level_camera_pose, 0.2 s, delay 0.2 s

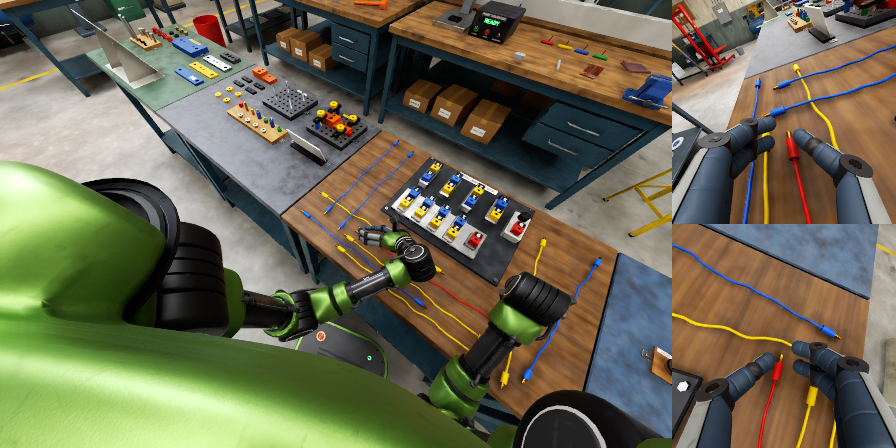R 487 632 81, 44 83 -35, -30 -24 -92, 18, tips 0 -18 145, 12 17 147, -12 17 147. L 99 668 371, -71 44 55, 70 38 61, 18, tips 0 18 145, 12 -17 146, -12 -17 146. Base. Head 22 59. Camera 719, 0 86 51, 100 0 0
R622658270544583465470476408018t500500500i500500500m500500500 L525667343429544555570538561018t500500500i500500500m500500500 B500500500 E500500

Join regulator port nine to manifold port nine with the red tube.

L525670343429544555570538561011t500497499i500502499m500502499
